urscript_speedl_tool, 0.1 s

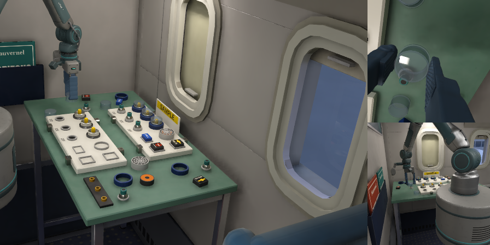R -405 684 1709, 0 100 0, -48 0 88, 45. Base. Camera 755, 4 41 91, 100 -9 0

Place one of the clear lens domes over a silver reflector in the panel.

speedl(in_tool([-0.005, -0.236, -0.047, 0.00, 0.00, 0.00]), a=5)
rq_move(134)
set_base([0.000, 0.000, 0.00])
